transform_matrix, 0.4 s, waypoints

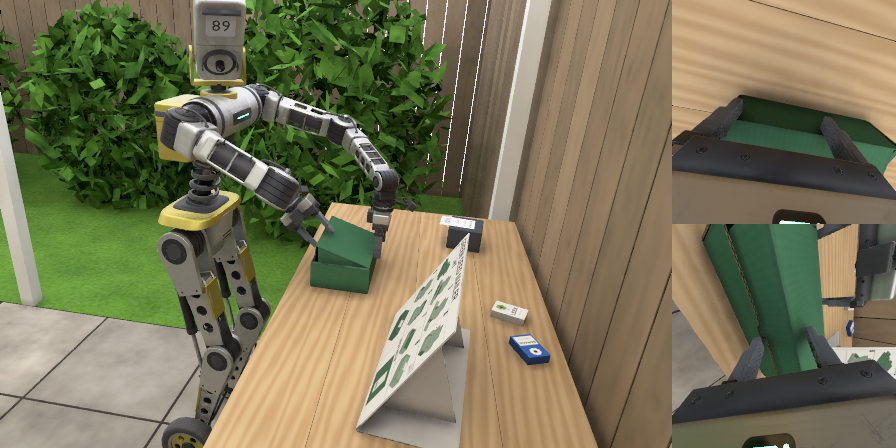R 364 -9 109, 71 6 -70, 70 6 71, 60. L 526 67 72, 0 0 -100, 8 -100 0, 110. Base. Camera 751 -1349 749, -23 89 -39, 96 27 5
right matrix: -0.083 0.701 0.708 0.364 0.997 0.057 0.061 -0.009 0.002 0.710 -0.704 0.109; gripper: 0.060
left matrix: 0.997 0.079 0.001 0.526 0.079 -0.997 -0.001 0.067 0.001 0.001 -1.000 0.072; gripper: 0.110
base: 0.000 0.000 0.000

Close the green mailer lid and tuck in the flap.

right matrix: -0.080 0.807 0.585 0.348 0.997 0.064 0.048 -0.011 0.001 0.587 -0.810 0.085; gripper: 0.073
left matrix: 0.997 0.077 -0.001 0.526 0.077 -0.997 -0.001 0.067 -0.001 0.001 -1.000 0.072
